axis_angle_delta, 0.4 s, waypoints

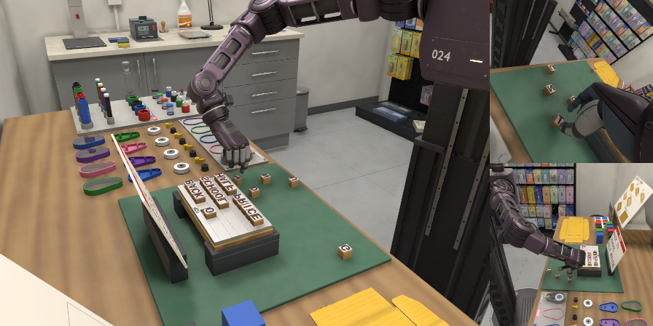R 362 -345 58, 0 0 -100, -12 99 0, 12, tips 12 22 105, 13 57 105, 6 37 62, -9 34 55, -18 33 49. Base. Camera 861 300 491, -56 -69 -46, -78 63 0

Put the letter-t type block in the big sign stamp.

position: 0.0 0.0 -0.7; rotation: 0.05 0.04 1.00 0.4; gripper: 1.4; thumb: 0.0 -0.2 0.0; index: -0.1 0.2 0.0; middle: 0.0 0.0 -0.1; ring: 0.0 0.0 0.0; little: 0.0 0.0 -0.1
base: 0.0 0.0 0.0
